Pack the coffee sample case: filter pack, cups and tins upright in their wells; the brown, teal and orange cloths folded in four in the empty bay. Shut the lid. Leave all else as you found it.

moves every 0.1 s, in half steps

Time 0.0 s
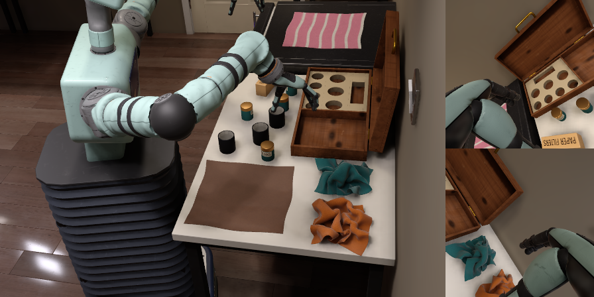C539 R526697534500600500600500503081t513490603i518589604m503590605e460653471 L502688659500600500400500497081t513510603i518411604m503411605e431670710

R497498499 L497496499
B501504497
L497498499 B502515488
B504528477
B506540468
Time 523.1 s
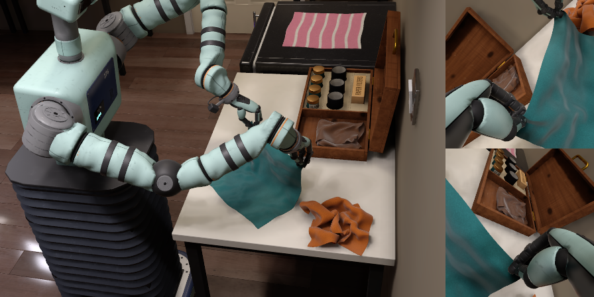C539 R529741529500600500573500568000t510546599i516539602m504548605e445717500 L498741575500600500400500500000t511455599i517453605m502455604e473655636

R484500490503500496500 L484502490501502497500
R475504481504500495500 L476502483503504496500
R468506476505500493500 L468504476504506495500
R462508474506500490500 L464508474504508495500
R462508474507500492500 L464510474504508495500
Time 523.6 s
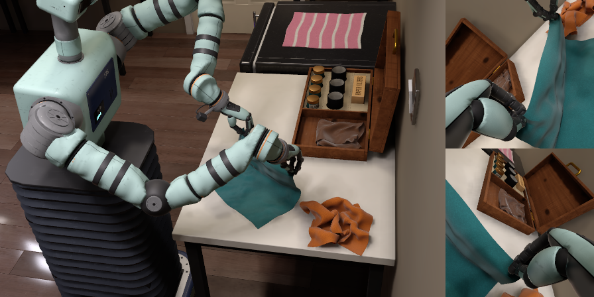C539 R521743524507600504573492568000t510546599i516539602m504548605e437727494 L490744569503600503400503505000t511455599i517453605m502455604e474655629

R462510474507500492500 L465510475504506495500
R463512476509500491500 L466510477503506496500
R465514475508500489500 L464514478504508495500
R465516475508498489500 L464516478505508493500
R466518477510498488500 L466516477505508493500
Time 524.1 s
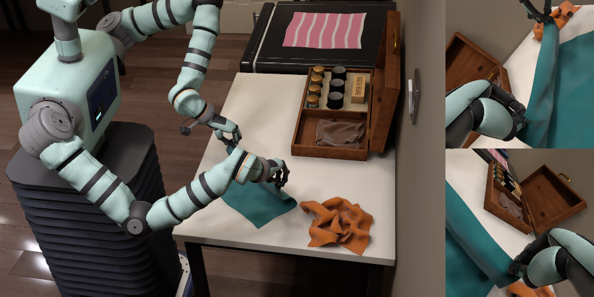C539 R512748517517598512571479567000t510546599i516539602m504548605e425738487 L481748562509599507401508512000t511455599i517453605m502455604e474657616

R466520477510500488500 L466518477504508495500
R467520479508500489500 L467520479504506495500
R469522480508500489500 L469522480505506493500
R470526482508500489500e456532507 L470526482505504493500
R471530483508500489500 L472528485504500494500
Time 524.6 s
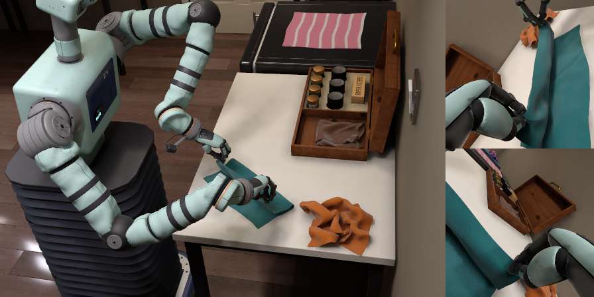C539 R504755512528594520568466565000t510546599i516539602m504548605e411748486 L473755556515598511402513518000t511455599i517453605m502455604e472662602

R474530484506500490500 L475528486504500494500
R478528487507500492500 L478526487504500494500
R484520490505500493500 L482520491503500496500
R488512495 L488512495e499524489
R495504498501500497500 L493504499502500499500e501518497
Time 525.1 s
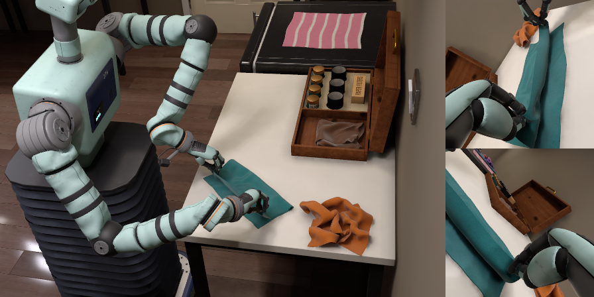C539 R499761509534591524566459563000t510546599i516539602m504548605e403753487 L469761553519597514403516518000t511455599i517453605m502455604e469669592

hold
R499496503500500500500
L499498503
R498496501
hold
R496498502502500499500 L496498502500502500500
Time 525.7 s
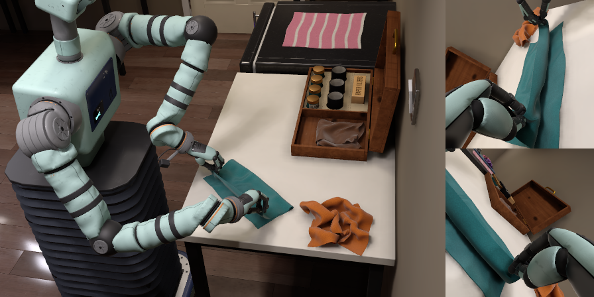C539 R499761508534591524565458563000t510546599i516539602m504548605e402753488 L469761553519597514403516518000t511455599i517453605m502455604e469669592

R493500499503500496500 L493500499500506500500
R490504498505500493500 L490504498500510500500
R485506497508500489500 L486506498503512501500e509522509
R484510495509500486500 L485508497504512503500e511530512
R486510494509500486500 L487510496501510502500e506530508
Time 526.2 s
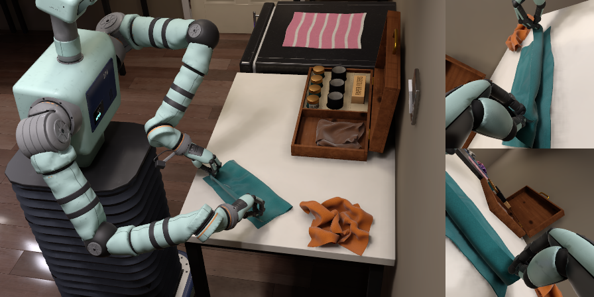C539 R497763507541586530562450560000t510546599i516539602m504548605e397756490 L466763552519597514405515527000t511455599i517453605m502455604e470673593

R486510494509500486500 L487512496500506500500e505532504
R487514496507500487500 L487512496e504534503
R489510497506500490500 L489508497e505526504
R492506497504500494500 L493506499e507522510
R496502500503500496500m500489495
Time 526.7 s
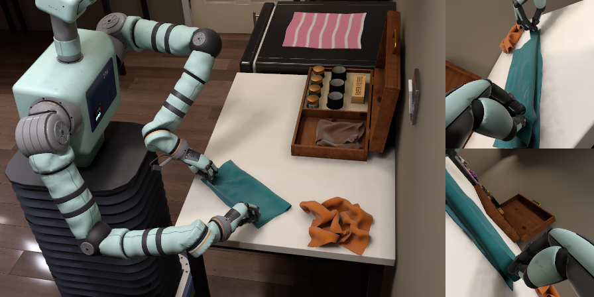C539 R494767506550579535556440557000t510546599i516539602m504548605e392758493 L464767551519597514405515529000t511455599i517453605m502455604e471681594

hold
L498498501500502500500
hold
hold
L499496503
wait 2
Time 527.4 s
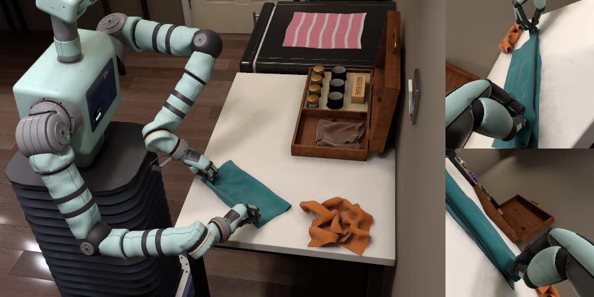C539 R494767506550579536556439556000t510546599i516539602m503548605e392758493 L464767551519597514406514530000t511455599i517453605m502455604e472681595

R499496503 L498496505
hold
L500498504
R501496502
hold
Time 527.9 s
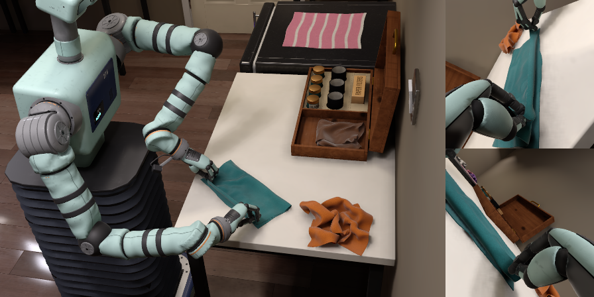C539 R494767506550579536556439556000t510546599i516539602m503548605e392758493 L464767551519597514406514530000t511455599i517453605m502455604e472681595

hold
Rt506514492 Lt504487493
Rt505506498i501495498m501492497 Lt503494498i499513495m502505498
R496496502t504492503i501505502m501499499 L496496502t502508504i500503499m501499500
Rt503484505i501511503m501502500 Lt501516505i500498500m501496501
R498496501t503482505i501511503m500503500 L496496500t501519506i500497500m500495501
R497496499t504478505i500511503m500505500 Lt501523506i500495500m500492501e503510505
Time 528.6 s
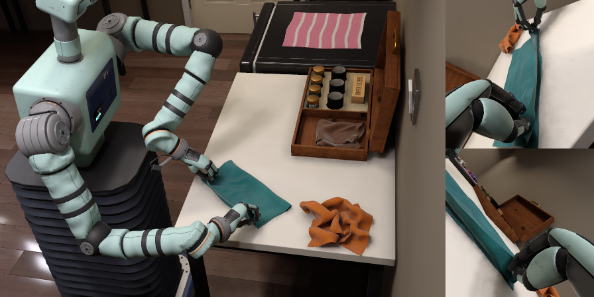C539 R494767506550579536556439556000t511536602i518545604m504550606e392758493 L464767551519597514406514530002t512466603i518451605m503452605e472681595

R496494500498500501500t503485503m500503500 L497494499t501511502i500497500m501495500
R496490500497500504500t500493500i500506500m500504499 L496492500498500501500t500506500i500495500m501495500e505506511
R496486500495500507500t499499500i500503500m500502500 L493488499499502503500t500500499i500498500m500499500
R494482501492500511500t499499500i500504500m500503500 L493482499498504505500t500501500i500497500m500497500
R494476501489500514500t500499500i500503500m500503500 L495478498496506506500t500501500i500497500
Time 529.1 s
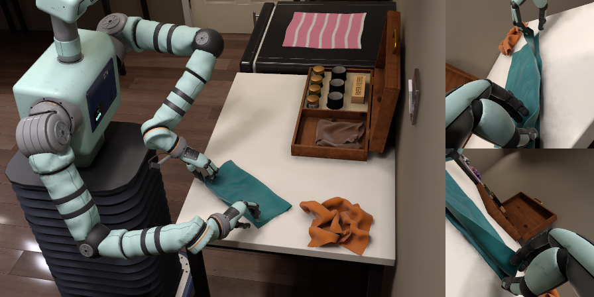C539 R493765505547582533558443558019t513523605i518554605m504554605e392757490 L463765550518597513406513531018t513477605i518446605m503446605e473681597

R498472501489504519500 L498476501495506507500i500498500
R503470505487506522500t500499500i500502500m500502500 L500474504494506510500t500502500i500498500m500498500
R504468507485506523500 L501470506494506510500t500501500m500499500
R505468504485508523500t500499500m500501500e537474476 L503470505494506510500t500502500m500499500
R505468504486508525500i500501500e543472478 L502470504492506511500t500501500i500499500
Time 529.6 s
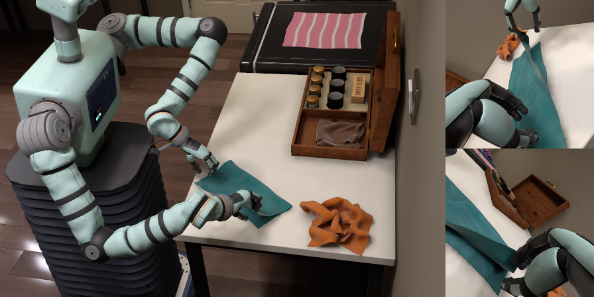C539 R493758505530593521571463561023t513522605i518557605m503557605e399752482 L463758550510599508407507536023t513478605i518443605m504443605e476677606

R504466507486508525500t500498500i500501500m500501500e546468476 L503470505492506511500t500501500i500499500m500499500
R503468505485508523500t500499500i500501500e546466476 L503470505494506510500t500501500m500499500
R503470505487506522500t500499500i500501500m500501500e545466482 L502472504494506510500i500499500m500499500
R502476504490506516500e534472487 L502480504495504507500
R501484502494504510500 L499486503497502504500
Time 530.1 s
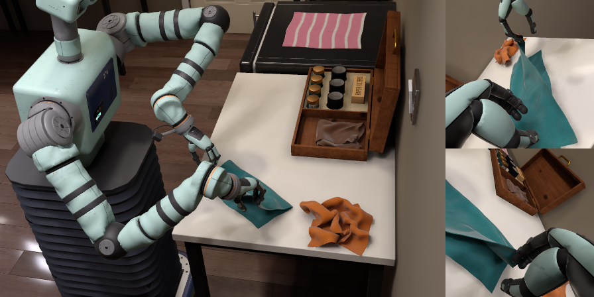C539 R494751506509599506581490558026t512520605i518559605m503559605e410744476 L464751551500600501409500541026t513480605i518441606m504441605e478673616

hold
hold
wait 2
R499496503
hold
L498498501
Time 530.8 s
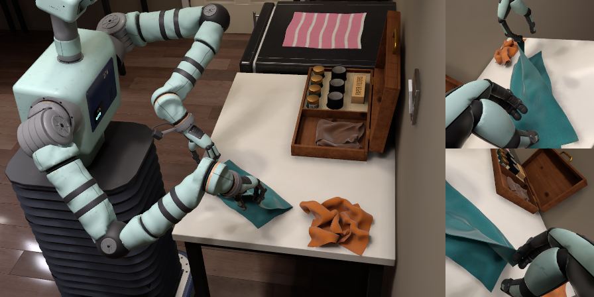C539 R494750506507600505581492557026t512520605i518559605m503559605e411742476 L464750551500600500409500541026t513480605i518441606m504441605e478673617

hold
hold
L496504500498502501500
L493512499498504501500t500501500i500499500m500499500
L489520497499504498500
L486526494498506496500t500502500i500499500m500498500
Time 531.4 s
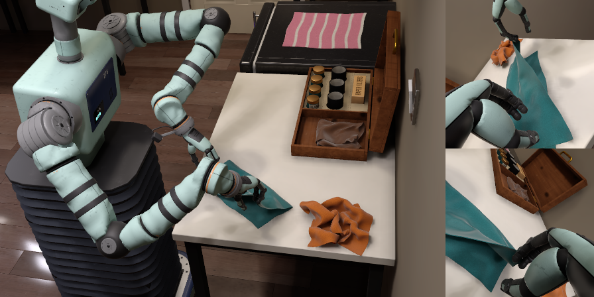C539 R494750506507600505581492557026t512520605i518559605m503559605e411742476 L462753550500600500410500543027t513480605i518441606m504441605e478676616

L485530492498506496500i500499500m500499500
L483532493499506498500t500502500i500499500m500499500
L483530493499508498500
L486528494498506496500
L492522497
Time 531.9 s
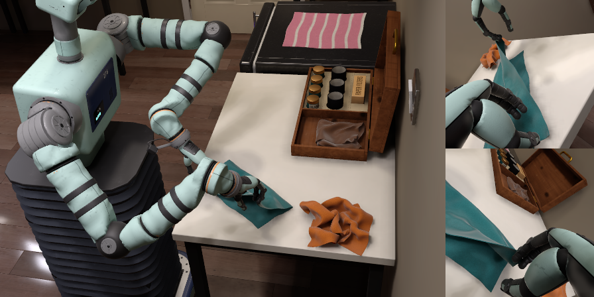C539 R494750506507600505581492557026t512520605i518559605m503559605e411742476 L459762547503600499413503549030t512482605i518439606m503439605e477684611

L496516500
L496512500497502499500
L496512502
L499512503499500498500
L499510503
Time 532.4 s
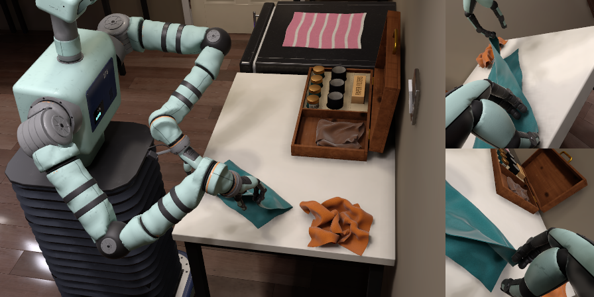C539 R494750506507600505581492557026t512520605i518559605m503559605e411742476 L458767547504600498413504549030t512482605i518439606m503439605e477689611

L498508501
L498504501
hold
Lm500499500
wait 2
L501502502499500498500t501497500i500502500m500501500
L501504502t501493499i500505499m500503499
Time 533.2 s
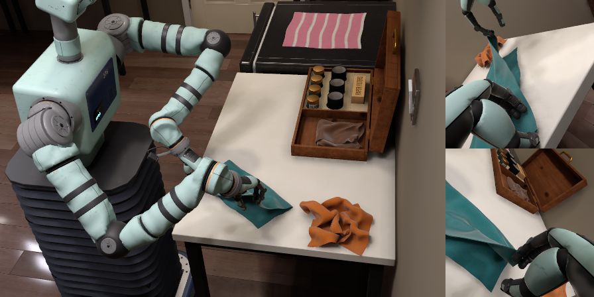C539 R494750506507600505581492557026t512520605i518559605m503559605e411742476 L458768547504600498413505550031t512482605i518440606m503439605e477690611

L503504501498500496500t501488498i500508498m500504499
L504504500t501489498
L506504499t501487497i500506498m500504499
L504502498498500496500t501490497i500505499e499498494
L504500498m500503500e499498494
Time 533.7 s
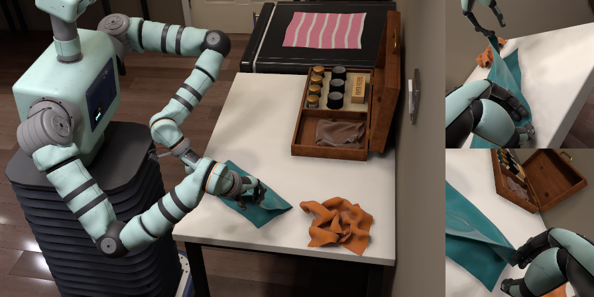C539 R494750506507600505581492557026t512520605i518559605m503559605e411742476 L459769547506600497413507550010t513469602i518449603m504445604e477690611

hold
L501498502499500498500t500497500i500502500m500502501
L501498502
L502498499499498498500t500497500i499502500m500501500
L502498499t500496500i499503500m500502500
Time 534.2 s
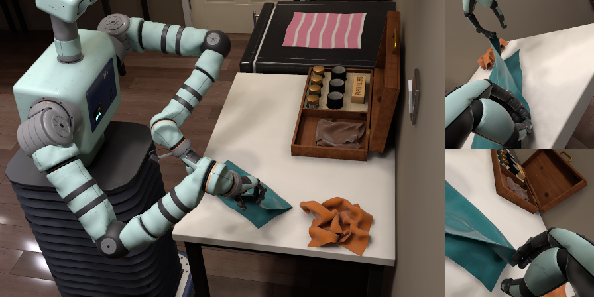C539 R494750506507600505581492557026t512520605i518559605m503559605e411743476 L460769546507600496414508550003t514466601i518452603m504448604e477690610

L502498499499500498500t500496499i500504499m500502500
Lt500496499m500502500
L499498503499500498500t501495499i500504499m500503500
L499498503
Li500505499
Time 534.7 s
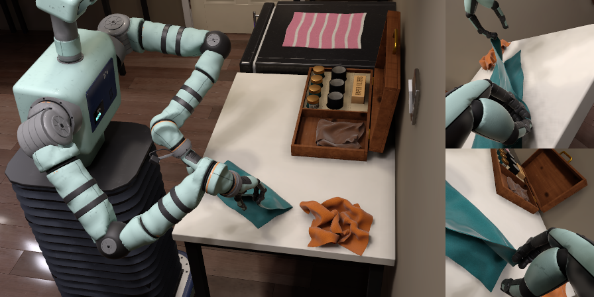C539 R494750506507600505581492557026t512520605i518559605m503559605e411743476 L461769546509600495413510549000t514464602i518453604m504451604e477691610

Lt500494498m500503500
Li500506498
Lm500503499
Lt500493497i499506498
hold
R499496503 L500496504
R502498504 L504488507501500502500
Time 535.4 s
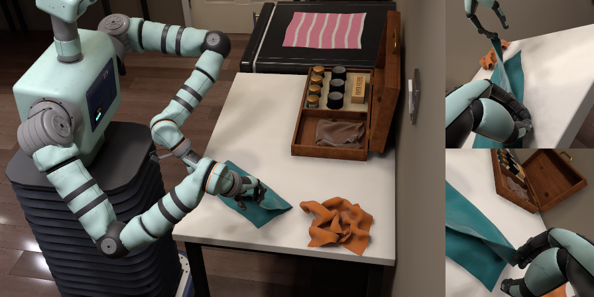C539 R494750506507600505581492557026t512520605i518559605m503559605e411742476 L461768546509600495413510549000t513465602i517454604m504453604e477690610

R505498506 L508478512503498505500
R506496508 L511470517502496508500
R509496509 L514466518504496507500
R513494512 L515464520504494507500
R513494512 L515466521504494507500
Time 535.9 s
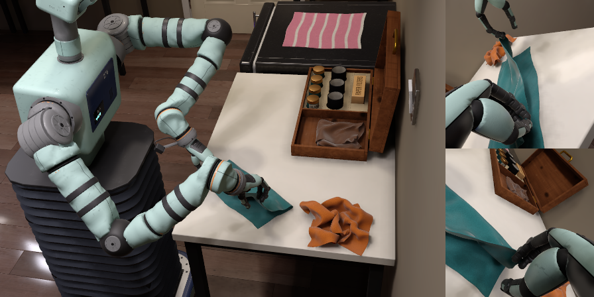C539 R497750507507600505581492558026t512520605i518559605m503559605e414742477 L464761550502600498411503546000t513464602i517454604m504454603e478682616

R513494512 L518468522503496505500
R515494512 L521472523502496504500
R516492514 L524474526501494502500
R517492516 L524476526500494500500e498472528
R521490519 L524478526500496500500e498476530
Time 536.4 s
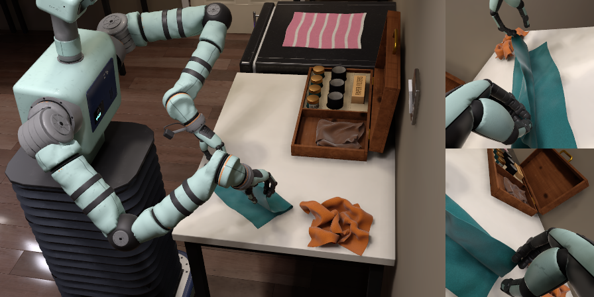C539 R502749511506600505581492558026t512520605i518559605m503559605e418740480 L471754556499600500409500542000t513464602i517454604m504454603e479674625

R523488518 L526478525502496499500
R523488518 L527478527502494499500t501493498
R522490516 L526478525500494500500
R520490517 L524478526500496500500i500506498
R513494512 L518482522500496500500i500507498m500501500
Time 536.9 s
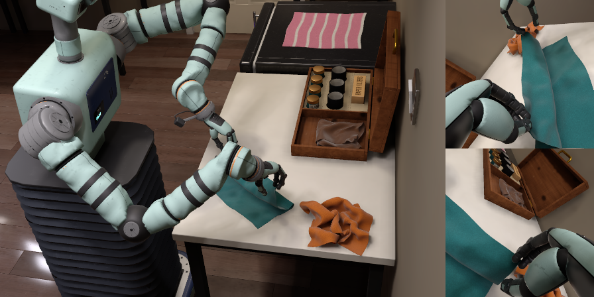C539 R509747515506600505581492558026t512520605i518559605m503559605e424737483 L478749563499600500407499538000t513464603i518453604m504454603e478670635

R505500504 L507486514500494500500t501493497
R490506494 L492496502
R476510483 L477506489i499507497m500501500
R468512478 L469514482
R468516478 L467516479
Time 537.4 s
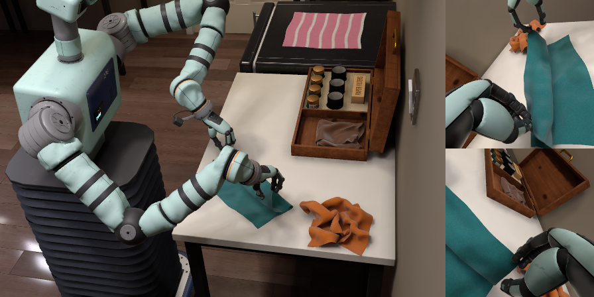C539 R505749513507600505581492557026t512520605i518559605m503559605e421739482 L476749563499600500407499535000t513464603i518454605m504455603e478670633

R469520480e470520495 L468518481t501492497
R470522482 L469522484
R474522484 L472524485
R475526486 L473526487
R477528485 L473528487
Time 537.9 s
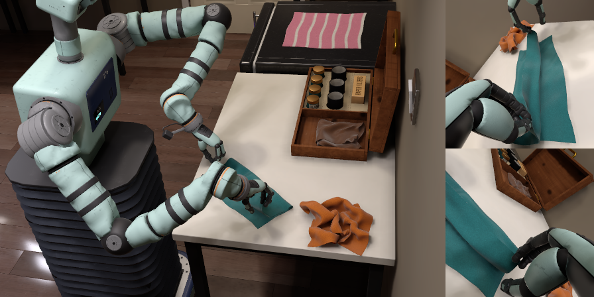C539 R498757508507600505581491557026t512520605i518559605m503559605e412744480 L468756558499600500407499535000t513464603i517454605m504456603e479676623

R477528485 L475528486
R480528488 L478530489
R481528489 L479530490
R485522492 L485522492
R488514495 L488514495
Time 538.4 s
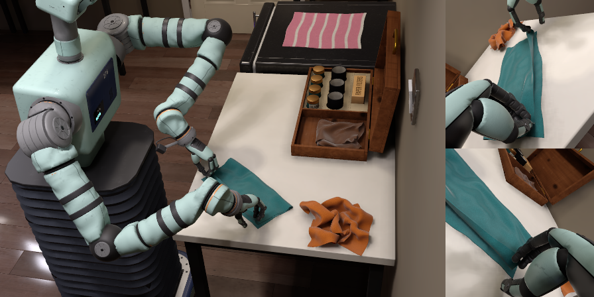C539 R493765504507600505581492557026t512520605i518559605m503559605e404748479 L463765554499600500406499535000t513464603i517454605m504456603e478684616

R495506498 L493506499
R498500501
L498498501
hold
hold
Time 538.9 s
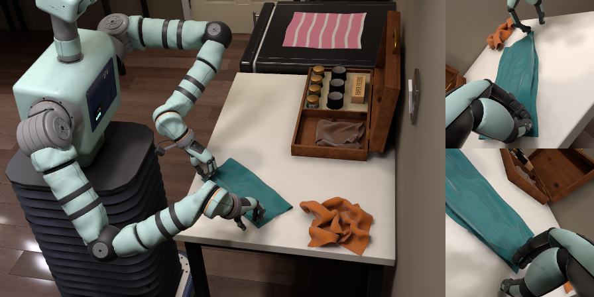C539 R492766503507600505581492557026t512520605i518559605m503559605e404748479 L462766554499600500407499536000t513464603i517454605m504456603e478685615

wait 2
Lt501493497
L497498504t501494498i500506498
L497500504e500494496
Lt500499500i500502499m500498501e498500496
L498500501t499507501i500496500m500493502
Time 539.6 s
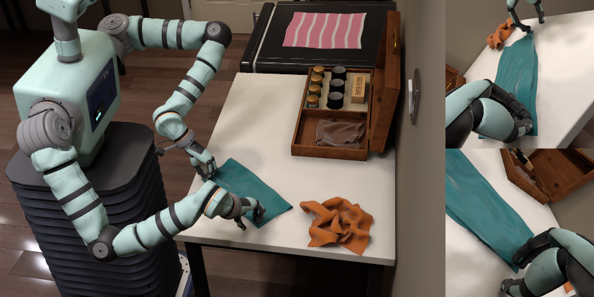C539 R492766503507600505581492557026t512520605i518559605m503559605e404748479 L462766554499600500407499536000t513464603i518453605m504455604e478685614

L498500501t499510502i500494501m500492502
L496498502t500510502i500493501
L496492502t500508501i500494501m500495501
L496484502500504500500i500496500m500496500
L496476502500506500500t500503500
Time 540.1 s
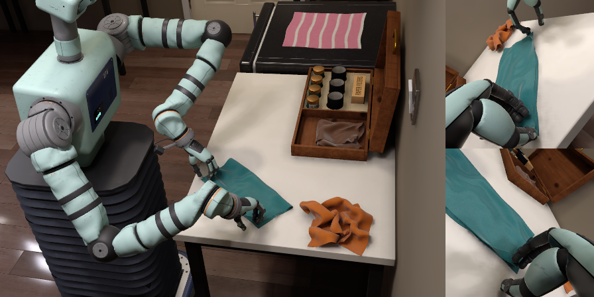C539 R492766503507600505581492557026t512520605i518559605m503559605e404748479 L461765554499600500407499537018t513476605i518445606m504446606e478684615

L498470501499508498500t500502500i500498500m500497500
L503468501499508498500t500502500i500498500
L509472500500510500500t500502500m500498500
L516478496500518500500
L527482495500526500500i500499500
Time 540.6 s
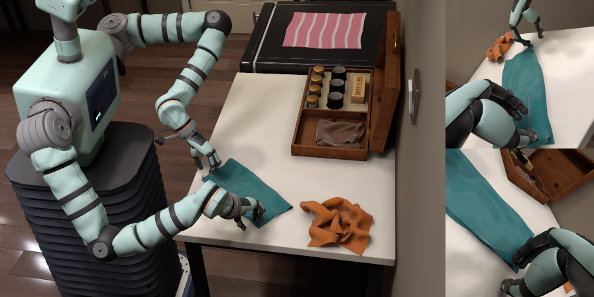C539 R492766503507600505581492557026t512520605i518559605m503559605e404748479 L464758553500600500413500549023t512478605i518443605m504443605e479679619

L533484494500530500500
L537484492498530501500t500501500m500499500e500480536
L538484492498530501500e499478532
L538484492500530500500i500499500e499484532
L538482492500530500500e498484526
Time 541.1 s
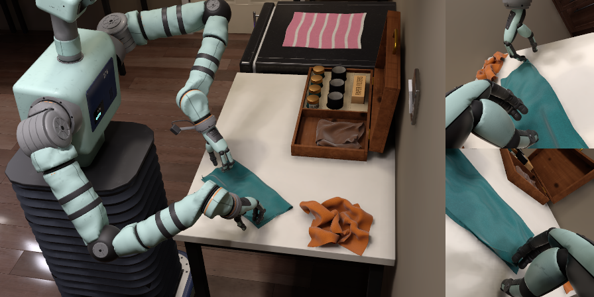C539 R492766503507600505581492557026t512520605i518559605m503559605e404748479 L475754551499600501431499572025t512479605i518442606m504442605e479674629

L540484491500530500500t500501500e497482517
L543488487500530500500e497480508
L545490479498528501500t500502500i500499500m500499500e497482490
L551494467498524501500
L556498460499520498500t500502500i500498500m500498500
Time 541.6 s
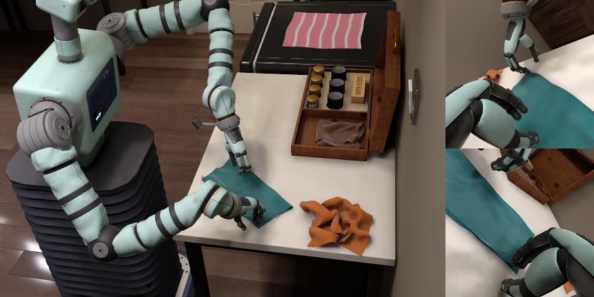C539 R492766504507600505581492557026t512520605i518559605m503559605e404748479 L487752545499600501450499587027t512481605i518441606m504441605e478668628

L556502456499516498500
L555502454500516500500t500502500i500498500m500498500
L556500456499516498500
L557500453498516496500t501502500i500498500m500498500
L555502454499516498500
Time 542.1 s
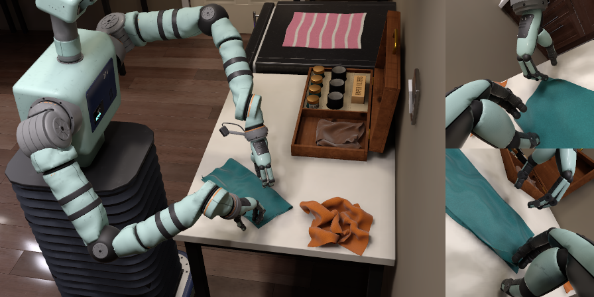C539 R492766503507600505581492557026t512520605i518559605m503559605e404748479 L505754530500600501466499594032t513483605i518438606m504438605e477671613

L554506457499516498500t500502500i500498500m500498500
L551508458499518498500
L539512467498516501500t500501500
L522524482
L508528494
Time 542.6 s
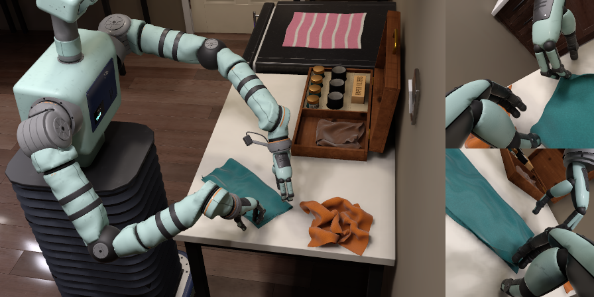C539 R492766503507600505581492557026t512520605i518559605m503559605e404748479 L516758521499600500477500597035t513484605i518437606m503437605e474693603

L500522500
L497512504
hold
hold
hold
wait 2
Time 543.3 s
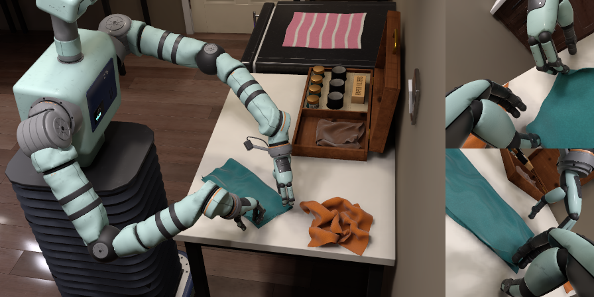C539 R492766503507600505581492557026t512520605i518559605m503559605e404748479 L516761521499600500477500597035t513484605i518437606m503437605e473696601

L496496505
hold
hold
L496500502
L496504502
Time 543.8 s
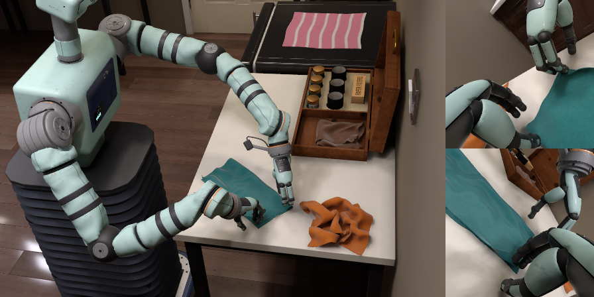C539 R492766503507600505581492557026t512520605i518559605m503559605e404748479 L516761521499600500477500597035t513484605i518437606m503437605e473696602

L496510502
L498514501
L498516501
L496516502
L496512502
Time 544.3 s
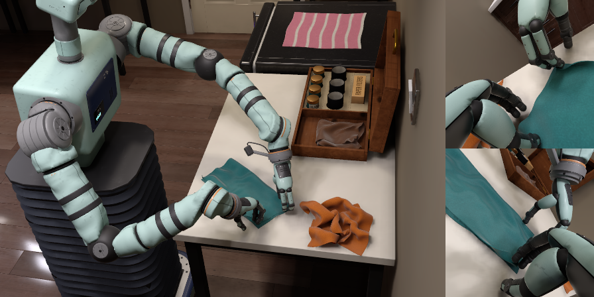C539 R492766503507600505581492557026t512520605i518559605m503559605e404748479 L516766520499600500477500597035t513484605i518437606m503437605e472700600

L497508504
L496506502
L496506502
L497504504
L497502504
